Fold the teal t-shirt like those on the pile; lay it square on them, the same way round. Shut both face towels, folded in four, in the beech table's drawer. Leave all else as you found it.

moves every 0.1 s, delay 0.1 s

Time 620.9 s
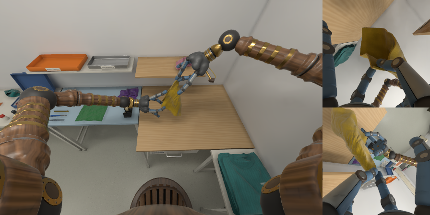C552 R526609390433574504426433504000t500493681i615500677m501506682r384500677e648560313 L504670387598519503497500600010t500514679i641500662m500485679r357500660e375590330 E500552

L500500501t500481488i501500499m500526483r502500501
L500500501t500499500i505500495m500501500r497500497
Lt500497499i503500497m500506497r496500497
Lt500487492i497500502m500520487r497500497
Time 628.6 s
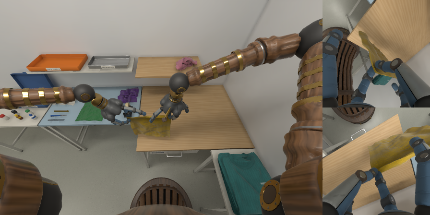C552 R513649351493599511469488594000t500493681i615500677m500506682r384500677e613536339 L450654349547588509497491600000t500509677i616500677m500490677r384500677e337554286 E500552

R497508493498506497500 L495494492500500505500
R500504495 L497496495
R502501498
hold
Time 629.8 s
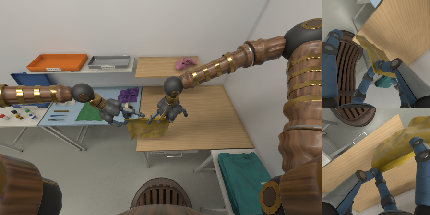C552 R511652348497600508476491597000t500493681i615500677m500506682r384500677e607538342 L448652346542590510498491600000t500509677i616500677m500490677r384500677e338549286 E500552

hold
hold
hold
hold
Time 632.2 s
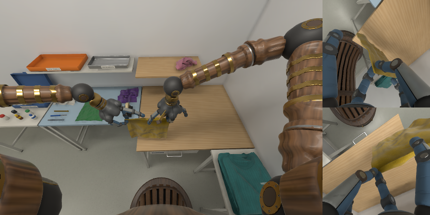C552 R511652348497600508476491597000t500493681i615500677m500506682r384500677e607538342 L448652346542590510498491600000t500509677i616500677m500490677r384500677e338549286 E500552

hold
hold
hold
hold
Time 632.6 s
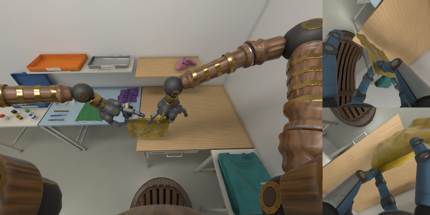C552 R511652348497600508476491597000t500493681i615500677m500506682r384500677e607538342 L448652346542590510498491600000t500509677i616500677m500490677r384500677e338549286 E500552

R503500494499500499500 L500500494499500500500
R503501489498501499500 L500501488498500499500
R503502487498501499500 L500503486498500499500
R503502486498500499500 L500504486498500499500
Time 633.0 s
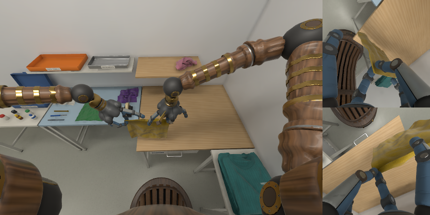C552 R511652346498600507477493597000t500493681i615500677m500506682r384500677e607539342 L448653344543590508498492600000t500509677i616500677m500490677r384500677e337549285 E500552

R503503486498500499500e496502502 L500505486498500499500
R503505486498500499500e496501502 L501505486497500499500
R503505486497500499500 L501506486497500499500
R502506486497500499500 L500507486497500499500
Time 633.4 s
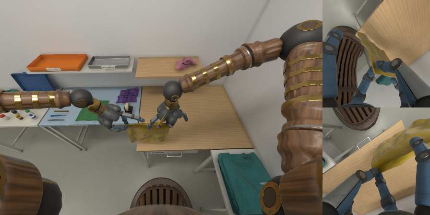C552 R511654340499600504477495597000t500493681i615500677m500506682r384500677e606539343 L448655338544590505497495600000t500509677i616500677m500490677r384500677e336551283 E500552

R502506486497500499500 L500507485497500499500
R503507485497500499500 L500508485
R503508485 L501509485498500500500
R503509485 L501510485
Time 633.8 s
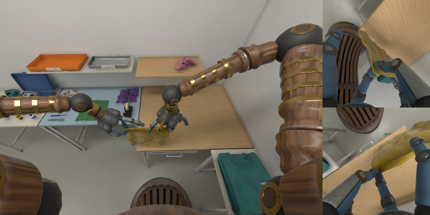C552 R511657334500600500476500597000t500493681i615500677m500506682r384500677e605542344 L448659332545589502497499600000t500509677i616500677m500490677r384500677e335553280 E500552

R503511484e494507503 L501511484
R503513484 L500513484
R503515486500500499500 L500514486
R503517488 L501515488
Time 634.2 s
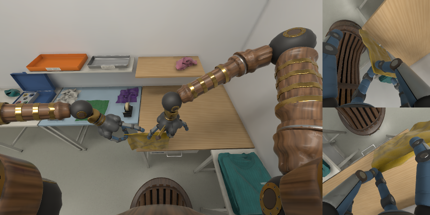C552 R511661328500600500477500597000t500493681i615500677m500506682r384500677e603545346 L448663326545589501497500600000t500509677i616500677m500490677r384500677e334556278 E500552

R502518493 L501518493
R503520497 L500520497
R503520501e498513503 L500520501
R503519502e498513502 L500519503
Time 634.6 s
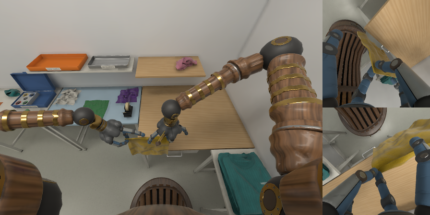C552 R511669325501600500476500597000t500493681i615500677m500506682r384500677e601552348 L448671323545589501497501600000t500509677i616500677m500490677r384500677e334563278 E500552

R502514505e499510501 L500514505
R502509508e501504501 L500508508
R502504514 L499504514
R502503519 L500503518
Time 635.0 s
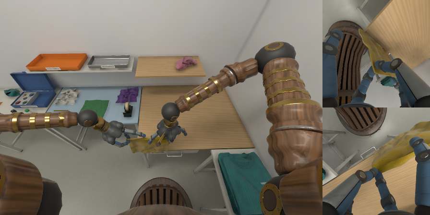C552 R511676327501600500476501597000t500493681i615500677m500506682r384500677e600556348 L448678326545589501497501600000t500509677i616500677m500490677r384500677e335568280 E500552

R502503522 L500503522
R502502525 L499502525
R502503525e502500499 L500502525
R502503523e499499500 L500503523
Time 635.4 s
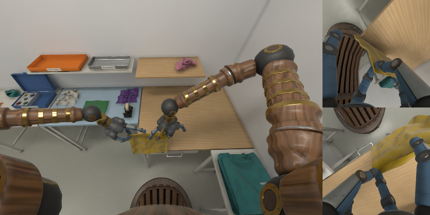C552 R511679337501600500476501597000t500493681i615500677m500506682r384500677e601558348 L448680335545589501497501600000t500509677i616500677m500490677r384500677e337570286 E500552

R502503521e500502500 L499504521
R502505520e498503501 L499505519
R502508519e499507501 L500508518
R502508519e499507501 L500508519
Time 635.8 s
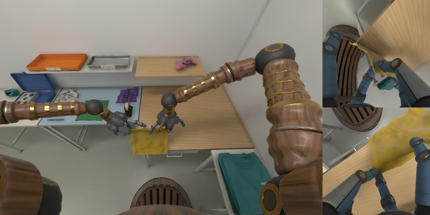C552 R511680346501600499476501597000t500493681i615500677m500506682r384500677e600557348 L448681345545589501497501600000t500509677i616500677m500490677r384500677e340571291 E500552

R502510518e498508501 L499510518
R502510517e495506502 L499510516
R502511515 L500510514
R502511513 L500510513
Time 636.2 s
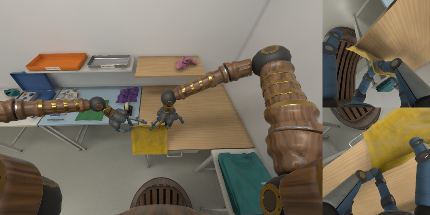C552 R510683354501600499476501597000t500493681i615500677m500506682r384500677e599559348 L447685352545589500497501600000t500509677i616500677m500490677r384500677e342574296 E500552

R503513511 L500513511
R503512511 L500512511
R502513511 L500513510
R502514510 L500514509
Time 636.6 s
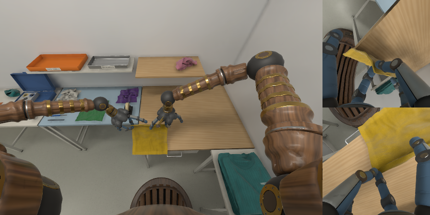C552 R510690360501600499476501597000t500493681i615500677m500506682r384500677e598564349 L447691358545589501497501600000t500509677i616500677m500490677r384500677e345579299 E500552

R502515508e496512501 L499515507
R503515506e496510501 L499515506
R503514504e495511501 L500514504
R503513502e498512500 L500514501501500500500
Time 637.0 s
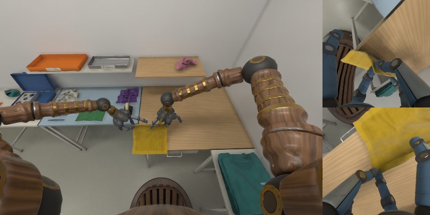C552 R510697363501600499476501597000t500493681i615500677m500506682r384500677e596569349 L447698361545589501497501600000t500509677i616500677m500490677r384500677e347584301 E500552

R503513500502500500500e498510500 L500513499502500500500
R503513498503500501500e498507500 L500512498503500500500
R503512496503500501500 L500512496504499500500
R503510496503500501500 L500511495504499500500
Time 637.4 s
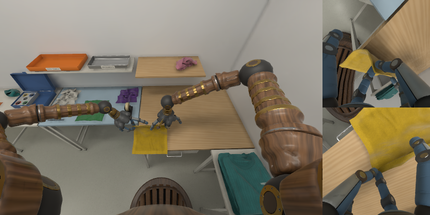C552 R510702364500600501477499597000t500493681i615500677m500506682r384500677e595573349 L447704362545589503498498600000t500509677i616500677m500490677r384500677e348588301 E500552

R502506497 L500506496
R502502499501500500500
R503500500 L500500499
hold
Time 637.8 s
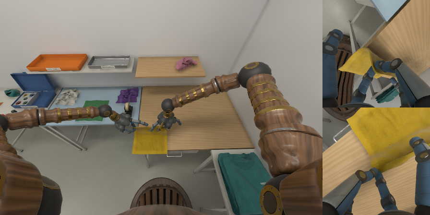C552 R510706363499600504476496597000t500493681i615500677m500506682r384500677e595575349 L447707361546589506497495600000t500509677i616500677m500490677r384500677e347590299 E500552

hold
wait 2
R503499495502500500500 L500500495501500501500
R502499491503500500500 L500500492503501501500
R503500489503500501500 L500500489503501500500
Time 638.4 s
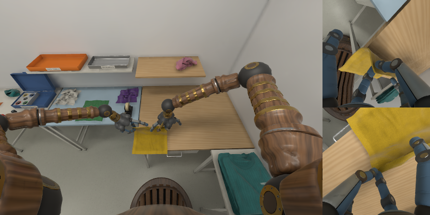C552 R510706363499600505476495597000t500493681i615500677m500506682r384500677e596575349 L447707361545589506497495600000t500509677i616500677m500490677r384500677e347590299 E500552

R503500489504500501500 L499500489503500500500
R503501488504501501500e502502499 L500500488504500500500
R503501487504501500500 L500501488504500500500
R503501487504500500500 L500502487504500500500
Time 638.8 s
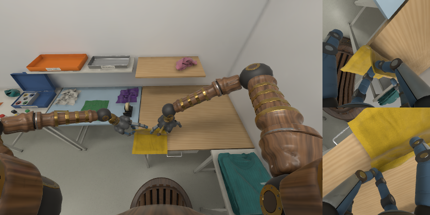C552 R510706358498599510477489597000t500493681i615500677m500506682r384500677e597576348 L447708356545589511497489599000t500509677i616500677m500490677r384500677e345590295 E500552

R503502486504500501500 L500502487504500501500
R503502486505500501500 L501502486504500501500
R503503485505500501500e503508498 L500502486504500500500
R503503485504500501500e503509498 L501503486505500500500e496510484
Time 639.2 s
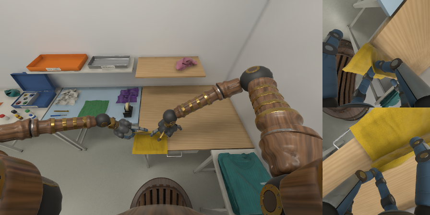C552 R510707352496599517477483596000t500493681i615500677m501506682r384500677e599579347 L447709351544588516498483599000t500509677i616500677m499490677r384500677e342594288 E500552

R503504485504500501500e503511497 L501504486505500500500e496512482
R503505484505500501500e503512497 L501504485504500500500
R503506484505500501500 L500505485504500500500
R503506484504500501500 L501506486505500500500
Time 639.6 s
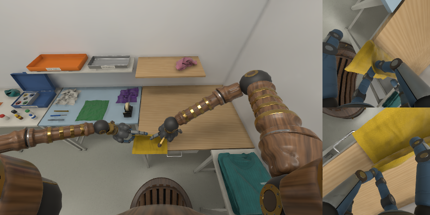C552 R510709346494597523477476594000t500493681i615500677m501506682r384500677e600583347 L447710346545587522498477597000t500509677i616500677m499490677r384500677e340598279 E500552

R503507485504500501500 L501506486505500501500
R503507485505500501500 L501507485505500501500
R503508485505500500500 L500507486505500500500
R503508485505500500500e498517496 L500508486504500500500
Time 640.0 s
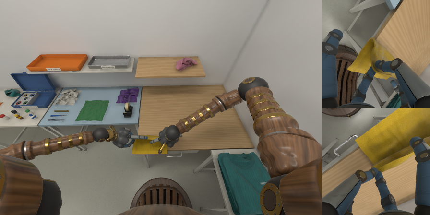C552 R510712340492595529478470593000t500493681i615500677m501506682r384500677e601591344 L447713341544585528498470595000t500509677i616500677m499490677r384500677e340606268 E500552

R502508485505500501500e498516496 L500508487504500501500
R503509487504500501500e499516495 L501508487504500501500
R503510487504500501500e498516495 L501508488504499501500
R503510487504500501500 L501509488504499501500
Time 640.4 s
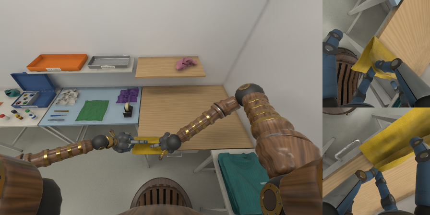C552 R511715334491593535478464591000t500493681i615500677m501506682r384500677e600598343 L447716336544584533498464593000t500509677i616500677m499490677r384500677e340612257 E500552

R503509487504500500500 L501509489504500501500
R503509489504500500500 L501509490504500501500
R502509490503500501500 L500509491503500501500
R502509490503500501500 L500509492503500501500e504508487
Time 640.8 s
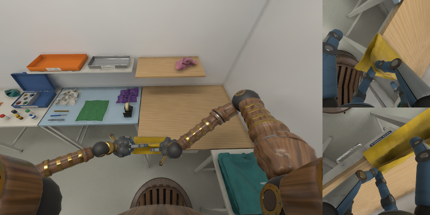C552 R511719330490591541479458588000t500493681i615500677m501506682r384500677e599605341 L448720331542582539498458591000t500509677i616500677m499490677r384500677e343619247 E500552

R502509491 L501509493e504508488
R503509492502500500500 L501509493502499501500e505509488
R502509492502500500500 L501508493502499501500e507511484
R502508493502500500500 L500508492502500501500e516521466
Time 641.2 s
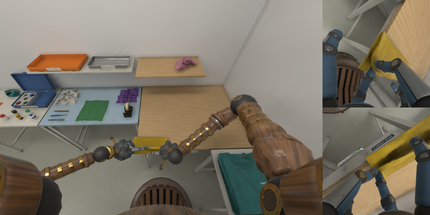C552 R511723326489589544479455587000t500493681i615500677m501506682r384500677e599610338 L448724329541581542498455589000t500509677i616500677m499490677r384500677e345622241 E500552

R503507495502500500500 L500507494502500501500e528531450
R502504496 Le524525462
R502502498
hold
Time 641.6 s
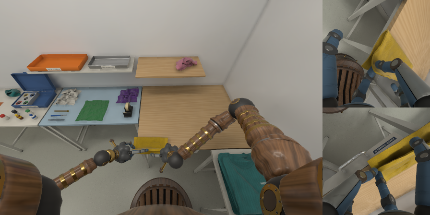C552 R511726324489588546480453586000t500493681i615500677m501506682r384500677e598614337 L448727327541580544498453588000t500509677i616500677m499490677r384500677e353632225 E500552

L500501501500500500500
hold
R502499499m499454465 Lt500477484m501533474
Rt500527481i505500498m499459471r495500498 Lt500483488i499500500m501527481r501500500
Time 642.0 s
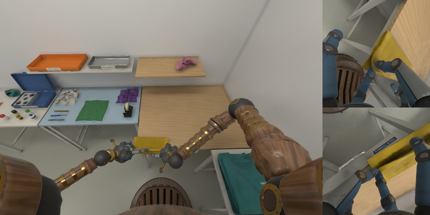C552 R511727324489588546479453586000t500493681i615500677m501506682r384500677e598614337 L448727327541580543498453588000t500509677i616500677m499490677r384500677e354632225 E500552

Rt500511492i516500491m499482489r484500491 Lt500487492m501521486e503503497
Rt500498497i527500483m499501496r483500490 Lt500490494m501517490
Rt500494499i523500484m499511500r476500483 Lt500492495m501514492
Rt500494499i517500488m498512499 Lt500493496m501511493r499500500
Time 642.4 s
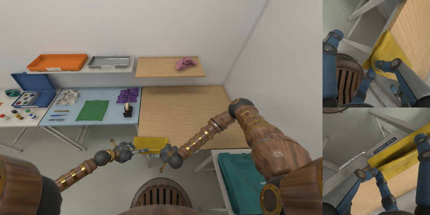C552 R511727324489588546480453586000t500492680i629500670m501507682r373500671e598614337 L448727327541580544498453588000t500509677i614500677m499490677r386500677e354633224 E500552

Rm497506495r488500491 Lt500495497m501509495
Rt500499499m499501497r494500495 Lt500496498i501500500m501507496
Rt500499500m500499499 Lm501506496
R500499498t500499500m500500501 Lt500497498i505500498m501505497r495500498
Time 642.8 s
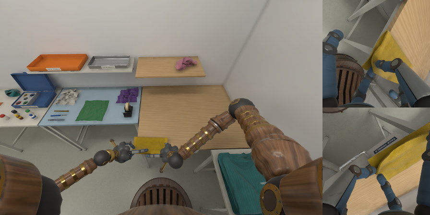C552 R511727324489588546479453586009t500486679i646500658m500515678r355500658e598614337 L447727327541580544498453588001t500510677i615500677m499490677r384500677e354633224 E500552

L502499499t500501500i517500491m501501499r484500491
Rt500499500 Lt500504501i517500491m501497501r476500485
Rt500498500m500501500 Li520500487m501496501r479500486
Rt500497500m500503500 Lt500507501i515500489m501492501r485500489
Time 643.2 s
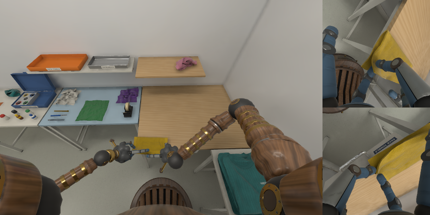C552 R511726324489588546479453586010t500485679i645500658m500515679r354500657e598614337 L448727327541580544498453588003t500512678i628500671m500489678r372500670e355633223 E500552

Lt500505501i513500490m500495501r491500493
Li508500493r494500495
Rt500498500 Lm500498500
R500500498t500497500m500503500 Lt500503500m500497500
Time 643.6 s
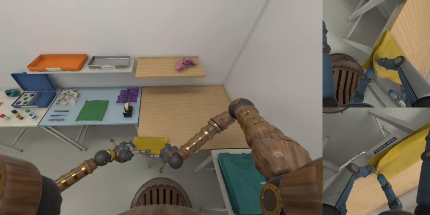C552 R511726324489588546479453586016t500483679i645500658m500518679r354500657e598614337 L448727327541580544498453588016t500518679i644500659m500482679r356500659e355633223 E500552

hold
L502499499t500502500
Rt500499500m500502500
Rt500497500m500503500 Lt500502500m500497500
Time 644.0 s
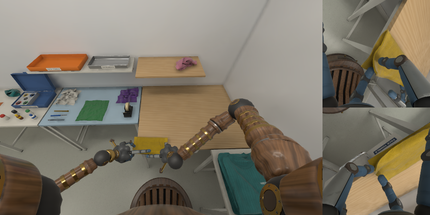C552 R511727324489588546479453586021t500480679i645500658m500520679r354500657e598615337 L448727327541580544498453588021t500521679i646500658m500480679r354500657e355633224 E500552

hold
R501499498 Lt500502500
Rt500498500m500502500
Rt500497500m500503500 Lt500503500m500497500
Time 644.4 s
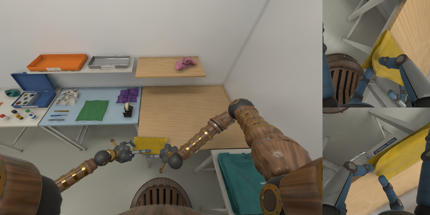C552 R511727323489588546479453586026t500477679i645500658m500523678r354500657e598615337 L448727327541580544498453588025t500522679i646500658m500477679r354500657e355633223 E500552

R500500499 L501500500t500503500
hold
hold
L501499499
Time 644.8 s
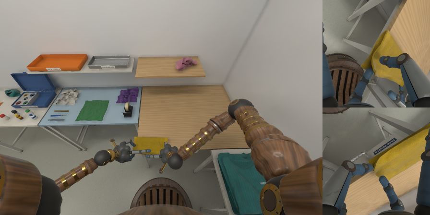C552 R511727323489588546479453586032t500474679i645500658m500525679r354500657e597615337 L448727327541580544498453588031t500526679i646500657m500475679r354500657e355634224 E500552

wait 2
L501499499
hold
R502499499 L502499499
hold
L502499499
R501500500
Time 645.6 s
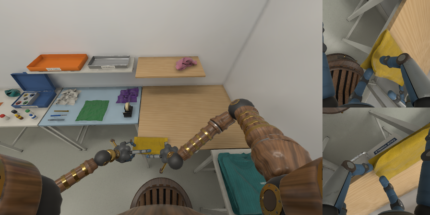C552 R511726323489588546479453586032t500474679i645500658m500525679r354500657e598615337 L449727327541580544498453588031t500526679i646500657m500475679r354500657e355634224 E500552

hold
hold
R501499494t500498500m500502500 Lt500502500m500498500
R502498490e498503499 L500499498
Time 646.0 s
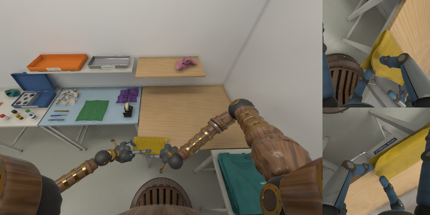C552 R511727323489588546479453586032t500474679i645500658m500526679r354500657e598615337 L449727327541580544498453588032t500526679i646500657m500475679r354500657e355634224 E500552

R502498492e498501500 Lt500502500m500498500
Re499500500 L501499499
hold
Rm500501500
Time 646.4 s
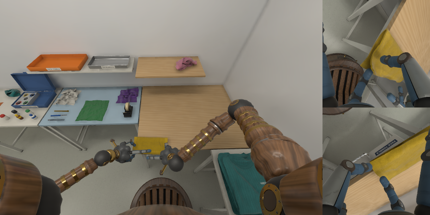C552 R511726321489588546479453586036t500472679i645500658m500527679r354500657e597615336 L449727327541580544498453588036t500528679i646500657m500473679r354500657e355634223 E500552

hold
hold
hold
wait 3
R504489499t500497500m500502500 L491497499501502500500t500503500m500497500e486485511
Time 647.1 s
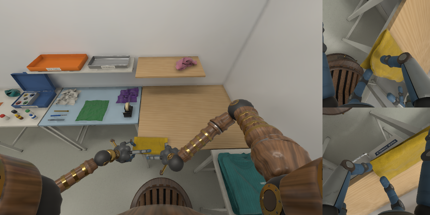C552 R511726321489588546479453586036t500472679i645500658m500528679r354500657e597615336 L449727327541580544498453588036t500528679i646500657m500472679r354500657e355634223 E500552

R508478499t500498500 L481496499502503499500t500502500m500498500e474470520
R509475500500501500500 L479495499502504499500e474468519
R509476500 L482495499502505499500e480473515
R510477503501501500500 L485495499503506499500e483475515
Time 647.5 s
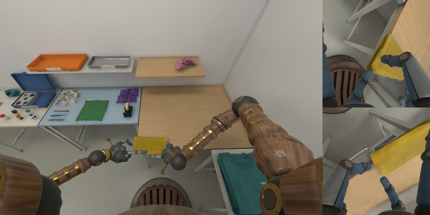C552 R514717321489588546480453586040t500470679i645500658m500530679r354500657e601611337 L442725327544579543502451587040t500530679i646500657m500471679r354500657e347624229 E500552

R511477507501501500500t500499500 L486495499504506499500t500501500m500499500e484474517
R512477512500502500500 L486495500504506499500e486475518
R512477515500502500500 L486495502504507499500e487476517
R511478519500502500500 L486495503504507499500e489479516
